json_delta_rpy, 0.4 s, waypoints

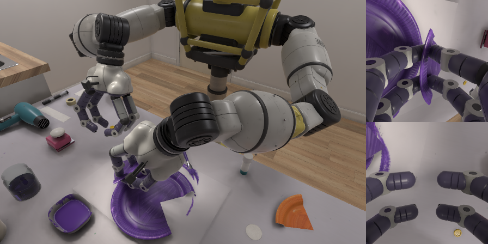R 820 -101 102, 35 3 -93, 17 -99 3, 31, tips 29 -29 210, 29 28 210, -29 27 210, -29 -27 210. L 894 70 83, 0 -61 -79, 2 -79 61, 0, tips 29 13 234, 29 -7 234, -29 -9 234, -29 12 234. Camera 1199 421 610, -69 -38 -61, -50 86 2

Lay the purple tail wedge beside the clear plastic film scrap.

{"right": {"position": {"x": -58.7, "y": -63.7, "z": -7.7}, "rotation": {"roll": -0.2, "pitch": 2.3, "yaw": 2.7}, "grip": 0.13, "thumb": {"thumb_x": 0.0, "thumb_y": 2.9, "thumb_z": 0.5}, "index": {"index_x": 0.0, "index_y": -0.9, "index_z": 0.2}, "middle": {"middle_x": 0.0, "middle_y": -0.5, "middle_z": 0.2}, "ring": {"ring_x": 0.0, "ring_y": 1.8, "ring_z": -0.1}}, "left": {"position": {"x": -4.2, "y": -89.0, "z": -6.2}, "rotation": {"roll": 0.7, "pitch": -0.5, "yaw": -1.0}, "thumb": {"thumb_x": 0.1, "thumb_y": -19.1, "thumb_z": -8.9}, "index": {"index_x": 0.0, "index_y": 25.1, "index_z": -13.0}, "middle": {"middle_x": 0.0, "middle_y": 26.8, "middle_z": -13.9}, "ring": {"ring_x": 0.0, "ring_y": -26.8, "ring_z": -12.9}}}
